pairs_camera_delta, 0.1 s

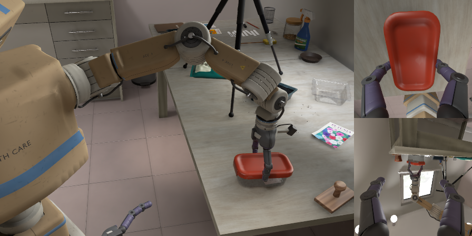R -42 264 782, 84 -24 48, -53 -48 70, 124, tips 0 -71 146, 0 69 147. L 252 139 957, 4 82 57, 7 57 -82, 90, tips 0 54 146, 0 -53 146. Camera 719, 0 -83 -57

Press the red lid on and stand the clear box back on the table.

R: grip=+1 thumb thumb_x=+0 thumb_y=+0 thumb_z=+0 index index_x=+0 index_y=+0 index_z=+0 | L: position x=-1 y=+2 z=+0 rotation rx=+0.0 ry=+0.1 rz=-0.1 grip=-15 thumb thumb_x=+0 thumb_y=-30 thumb_z=-2 index index_x=+0 index_y=+46 index_z=-8
